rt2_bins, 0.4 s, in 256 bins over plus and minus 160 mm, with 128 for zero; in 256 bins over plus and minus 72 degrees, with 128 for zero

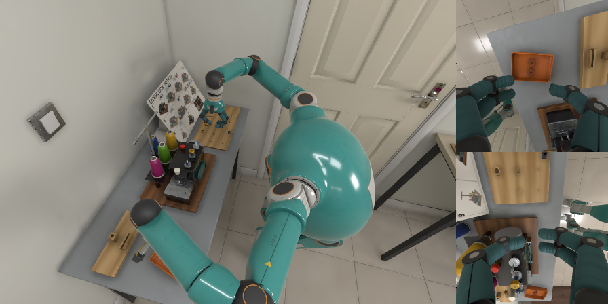R 455 -130 202, 1 1 -100, -100 -8 -1, 18, tips 0 -18 129, 12 17 131, -12 17 131. L 422 433 170, 1 1 -100, 98 -21 0, 50, tips 0 34 131, 12 -33 132, -12 -33 132. Base. Camera 179 618 918, 17 -64 -75, -95 -30 4

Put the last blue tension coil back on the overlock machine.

0 116 62 89 128 128 128 218 128 128 128 128 128 128 128 128 128 128 128 128 128 128 128 155 128 128 128 128 128 128 128 128 128 128 128 128
